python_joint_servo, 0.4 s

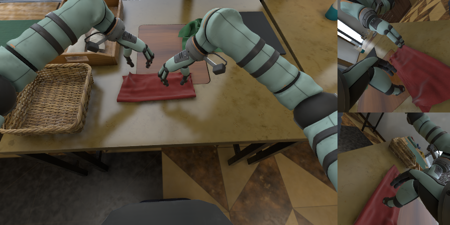R joints 68 37 -38 92 110 -93 -7, 540 -44 71, 0 0 -100, 2 100 0, 36, tips 13 15 105, 17 63 105, 3 66 106. L joints 82 37 -51 64 126 -87 -31, 622 68 70, 0 -1 -100, 3 100 -1, 39, tips 13 -15 105, 18 -66 106, 3 -65 105. Torso joints 143. Base. Head -3 46. Camera 207 -4 482, 48 -4 -88, -5 -100 1
right.servo_j([1.179, 0.652, -0.660, 1.603, 1.927, -1.619, -0.121])
right.gripper.move(0.036)
right.move_thumb(0.013, 0.015, 0.105)
right.move_index(0.017, 0.063, 0.105)
right.move_middle(0.003, 0.066, 0.106)
left.servo_j([1.432, 0.653, -0.896, 1.111, 2.192, -1.516, -0.544])
left.gripper.move(0.039)
left.move_thumb(0.013, -0.015, 0.105)
left.move_index(0.018, -0.066, 0.106)
left.move_middle(0.003, -0.065, 0.105)
torso.move(0.143)
base.move(0.000, 0.000, 0.000)
head.move(-0.052, 0.801)

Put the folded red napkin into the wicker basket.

right.servo_j([1.179, 0.573, -0.698, 1.575, 1.844, -1.576, -0.112])
right.gripper.move(0.027)
right.move_thumb(0.013, 0.019, 0.104)
right.move_index(0.017, 0.058, 0.105)
right.move_middle(0.004, 0.061, 0.105)
left.servo_j([1.445, 0.583, -0.943, 1.073, 2.154, -1.444, -0.558])
left.gripper.move(0.028)
left.move_thumb(0.013, -0.020, 0.104)
left.move_index(0.018, -0.058, 0.105)
left.move_middle(0.003, -0.060, 0.105)
